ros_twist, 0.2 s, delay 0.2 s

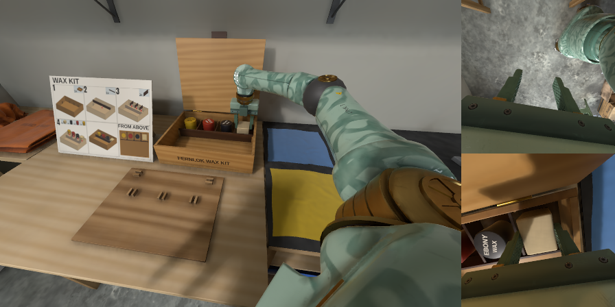R 594 -563 64, 5 -9 -99, -82 -57 1, 53. L 378 240 238, -1 0 -100, -94 -34 1, 54. Base. Head -46 40. Camera 190 -61 440, 53 -55 -64, -72 -70 0

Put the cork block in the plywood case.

right_twist: {linear: {x: 0.002, y: -0.001, z: 0.000}, angular: {x: 0.00, y: 0.00, z: 0.00}}
right_gripper: {position: 0.068}
left_twist: {linear: {x: 0.000, y: 0.000, z: 0.000}, angular: {x: 0.00, y: 0.00, z: 0.00}}
left_gripper: {position: 0.054}
cmd_vel: {linear: {x: 0.000, y: 0.000}, angular: {z: 0.00}}
head: {pan: 0.00, tilt: 0.00}
